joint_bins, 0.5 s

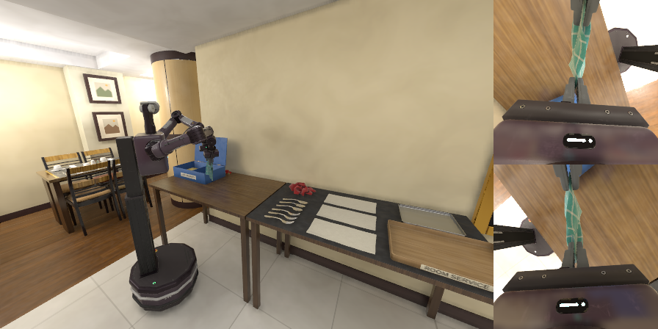R joints 115 39 -103 110 -66 25 77, 452 -53 274, 0 35 -94, 100 0 0, 4. L joints 136 23 -124 108 -55 37 86, 453 58 287, 0 -13 -99, -100 0 0, 4. Torso joints 747. Base. Camera 105 -1491 656, 40 88 -26, 90 -43 -3

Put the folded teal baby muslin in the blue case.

128 126 128 126 128 128 129 2 128 130 127 128 128 128 126 15 128 137 144 149
